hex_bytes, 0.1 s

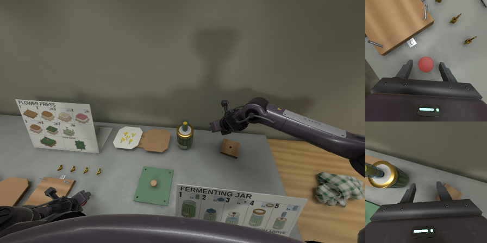R 173 560 420, -14 87 48, 96 0 27, 54. L -482 728 113, -31 90 31, 70 0 72, 70. Base. Head 6 50. Camera 1593, 0 77 64, 100 0 0

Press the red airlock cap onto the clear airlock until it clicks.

8037FE8048008008008247FD806819800800800BB1800800800800800
